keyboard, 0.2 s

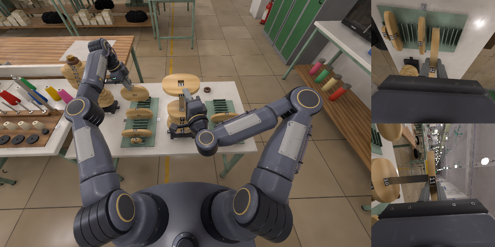R 1 407 415, -29 0 96, 0 -100 0, 17. L -310 553 619, 25 97 1, -3 0 100, 17. Base. Camera 789, 0 83 56, 100 0 0

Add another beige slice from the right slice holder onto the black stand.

R> f28 x16 L> x17
